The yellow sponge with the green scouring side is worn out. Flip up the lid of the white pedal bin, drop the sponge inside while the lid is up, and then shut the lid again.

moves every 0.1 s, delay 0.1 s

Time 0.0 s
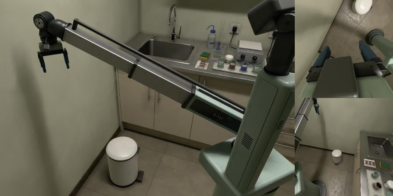C535 R390626487500600500591500541094e413579482

hold
R502503501
R505509503
R511519507500500501500
R518529510499500502500
R524537513499500503500
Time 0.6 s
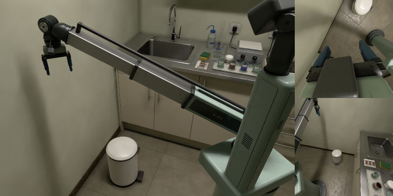C535 R396636490498600499591502541094e418586485

R526543516498500505500
R526545516498501507500
R526544515497501509496
R526544515496501510500
R525544515496501511496
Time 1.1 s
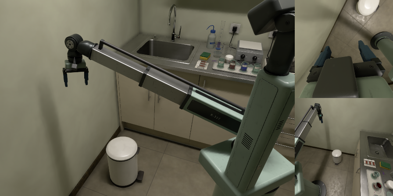C535 R409659498484599494591517539090e441610494

R525543515497500511500
R526544515497500511496
R525543515496501511500
R526544516496501511496
R525543515496501511500
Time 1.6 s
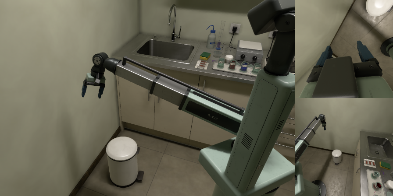C535 R425685507462592487584540536078e467635504

R525543515496501511496
R526544516496501511500
R525542515496500511496
R526543516496500511500
R526541515496501511496
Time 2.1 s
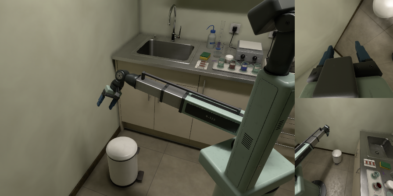C535 R439709516443580481574560531066e491662513

R526542515496501511500
R526542515496501511497
R526542516496501511500
R527543516496500510496
R526543516496500510500
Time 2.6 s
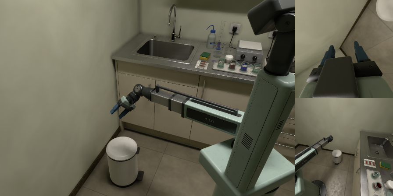C535 R452730523429566476561575525059e513690522

R526542515496501511496
R527542515496501511500
R527543516496500510496
R526542516496500510500
R526541515496500510496
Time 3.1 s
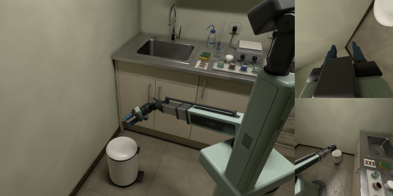C535 R467754532416547472544588518051e531719531

R527542516496500511500
R525541515496500510496
R525544515495500510500
R525543515495500510496
R525544515496500511500
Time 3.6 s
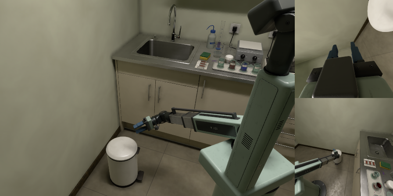C535 R482778541408526469524597509039e547750541

R522544513496500510496
R521545513496500510500
R520546513496500510500
R518547511497500508500
R516549510497500506500
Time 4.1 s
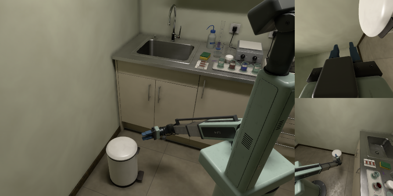C535 R493803548405505469505600502035e557784549

R512550508498500504500
R508551507499500502500
R503541504499500501500
R500532501
R499519500
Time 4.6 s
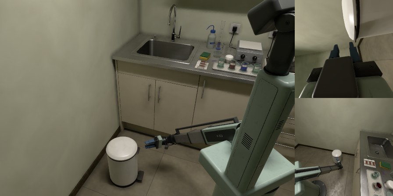C535 R497828550405499469500600500035e560810553

R499509499
hold
hold
R499500500500500500497
R496505499500500500497
R492511498
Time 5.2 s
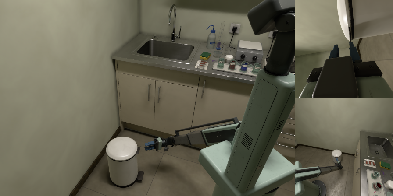C535 R496830550405500469500600500035e559812553

R486517496
R481519494500500500488
R478513493
R478504493500500499496
R483493495500500497500
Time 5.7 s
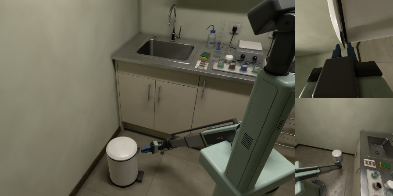C535 R486837547405500469500600500020e550819550

R489484497499500494500
R493472499498500489500
R494464500496500484500
R491459501496500482500
R488458502496501482500
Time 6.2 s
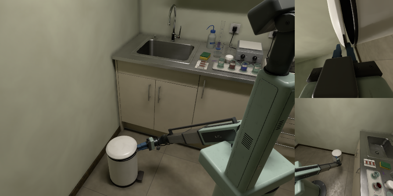C535 R481824546407518468520598495020e545793549

R485459503496502482500
R482459504497502482500
R479461505497503482500
R476462505497504482500
R472464505498504482500
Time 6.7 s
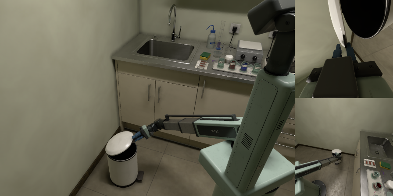C535 R470799549419550470555582487020e531758549

R471467506498504483500
R467469507499504483500
R465472507499504482500
R462474507500505482500
R459477508501505482503
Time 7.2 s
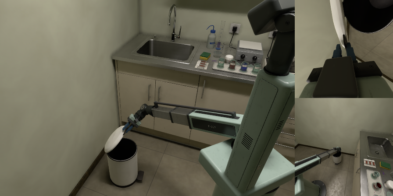C535 R454784552436573474577561482020e504731551

R458481509501504483500
R455484509502504482500
R453488509503504482500
R453491509504504483500
R459495509504503485500
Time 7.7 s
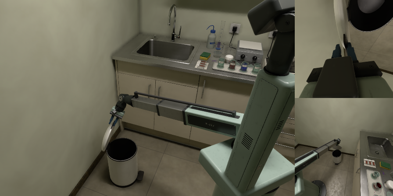C535 R430775557463591482592533477023e467716553

R466498507503501488500
R475500505502501491500
R485501503502501494500
R493501501
hold
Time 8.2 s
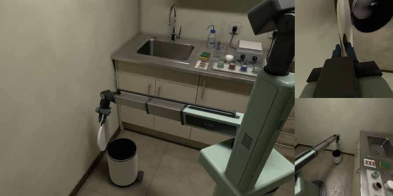C535 R415774560480597487596517476023e447713554

R500500500
hold
R500499500
R501493501
R503486502500500500503
R509474505
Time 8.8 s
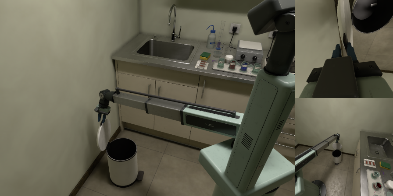C535 R416771561480597487596517476023e448711554

R515464508500500500507
R523459513
R530461517501500499511
R535463520501501498500
R537465520502502498505
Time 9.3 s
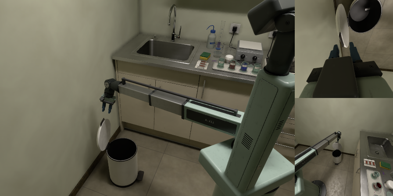C535 R431748570481598489596516475040e460692560

R539466522503502497500
R539466522503502497505
R538468522503502497500
R539468521503503496505
R539468521503503496500
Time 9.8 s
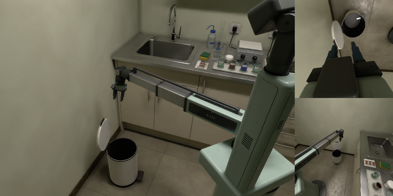C535 R451731580486599494595512472051e478674567

R540467522503502497506
R539467522503502497500
R538468522503503496505
R540466522504503497500
R540467523504502497506
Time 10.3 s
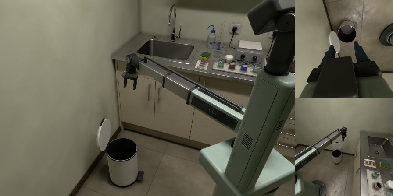C535 R473713592491600501594508468062e495658573

R540468522503502497500
R541469523503503497505
R542470523504503497500
R542471524504502496505
R543473524503502496500
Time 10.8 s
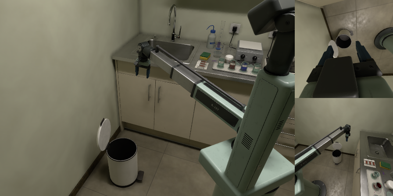C535 R496696605497600508593505464078e512643581

R543476524503503497505
R544477524504503497500
R544478524504502497505
R545479525504502497500
R546482526504503497500
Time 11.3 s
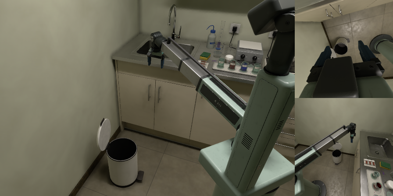C535 R523682620504599515591503460088e531632589

R547483526504503497500
R547484526504503497500
R546487526503502497500
R549488527503502497500
R548490527504503497500
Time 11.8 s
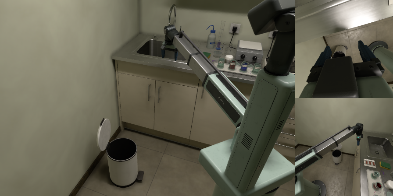C535 R547675633509598520590501456088e552625599

R548491527504503497500
R548494526504502498500
R548495526504502498500
R550497527504503497500
R548499527504503497500
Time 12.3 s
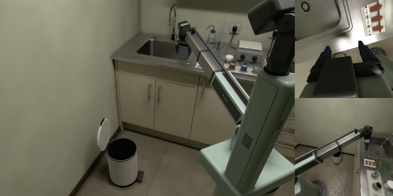C535 R574671647514595527587500451088e573623609

R549500527504502497500
R549501527504502498500
R548503527503502498500
R548504527
R546504525501500499500
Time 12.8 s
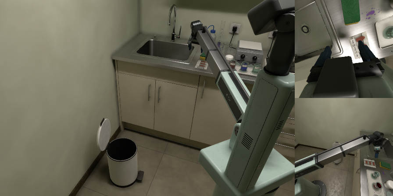C535 R601672662519593531586500449088e594625621

R543504523
R533504518
R523503513
R511501506
R505500502
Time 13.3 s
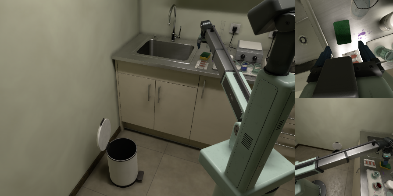C535 R617674671519593532586500449088e608627628

R501500500
hold
R500500500
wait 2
R501503502
R502508505500500500496
R504517510
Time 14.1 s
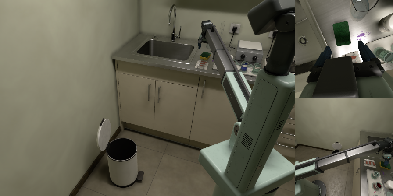C535 R618675672519593532586500449088e609628629

R505523514500500500495
R506527515500500500497
R506528513
R505524510
R504520507500500500495
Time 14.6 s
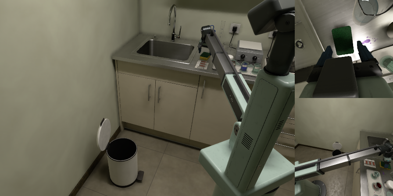C535 R621690679519593532586500449081e612640636

R503514505
R502511504500500500495
hold
R500501500500500500495
hold
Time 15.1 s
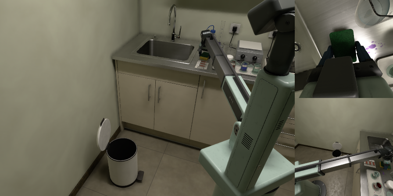C535 R622694681519593532586500449067e612645638

R500500500500500500495
hold
R500500500500500500495
hold
R500500500500500500495
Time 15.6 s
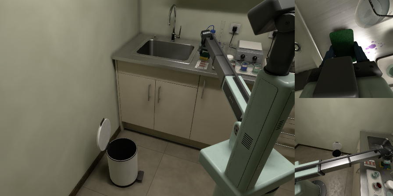C535 R622694681519593532586500449059e612645638

hold
R500500500500500500495
hold
R500500500500500500496
R500496499
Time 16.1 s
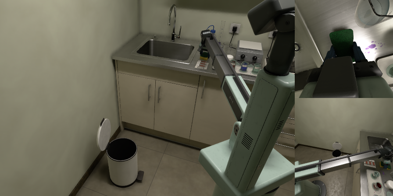C535 R622694681519593532586500449052e612644638

R499489499
R498478497500500500496
R498469496
R497464495
R497464496
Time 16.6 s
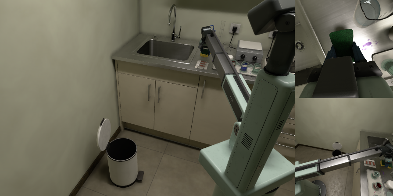C535 R621681679519593532586500449050e612633636

R498473497500500500496
R499484498
R499492499
hold
R500500500500500500496
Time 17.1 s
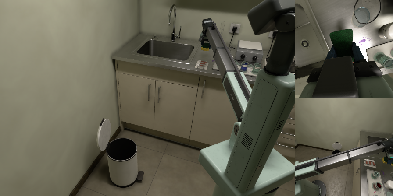C535 R620672678519593532586500449049e611625635

hold
hold
R495500496
R489499491500500500496
R479498483
R469498476
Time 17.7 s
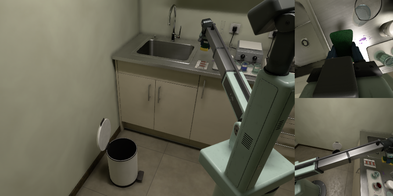C535 R617672675519593532586500449047e606625631

R461498469
R458498466499500501496
R456498464498499501500
R457498465497498501506
R457498466497498501500
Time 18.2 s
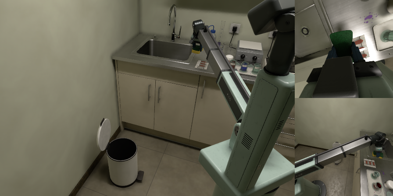C535 R595671657518593531586500450045e587624615

R456499465496498502506
R457502465496498502500
R457505466496498502506
R456508466496498502500
R456510465496498502506
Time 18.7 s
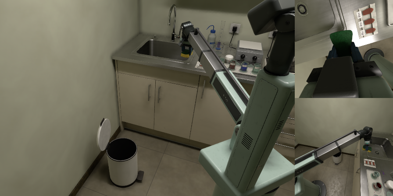C535 R570672638514596525588499453043e568624600

R457513465496498502500
R458515466496498502506
R459518467496498502500
R459520467496497503500
R460523468496497503500
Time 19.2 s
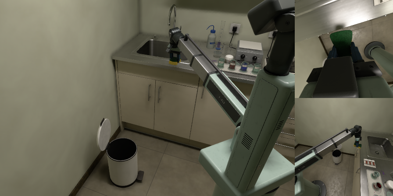C535 R547680619510598518590499456042e550631586

R461526469496498502500
R462529470496498502500
R464531471497498502500
R466533473497498502500
R466535473496497503500
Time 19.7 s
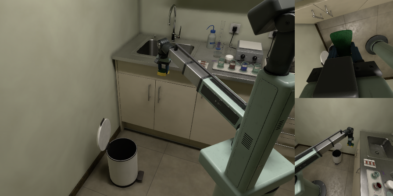C535 R526696603506599512592499460042e534645574

R467538474496497503500
R469540474496498503500
R471540476496498502500
R471541477496498502500
R472542477497498503500
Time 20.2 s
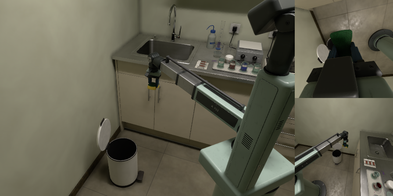C535 R508718589502600505594500465042e521664565

R472542477497497503500
R472541478496497502500
R472541478496498502500
R472543477497498503500
R473543477497498503500
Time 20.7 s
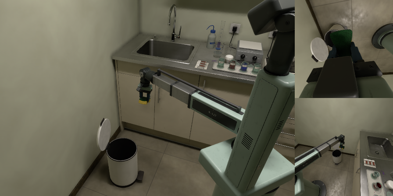C535 R493741576497600499595502469042e510685558

R473544478496498503500
R472544479496497503500
R474543481497497503500
R474546481497498502500
R475547482497498502500
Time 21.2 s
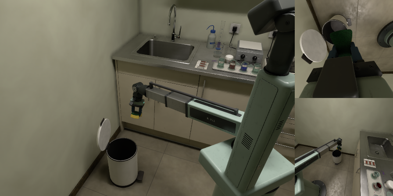C535 R478766564492599492596505473042e499707552

R476547483496498503500
R478547484496498503500
R478549485497498503500
R479549486498498502500
R481549489498498502500
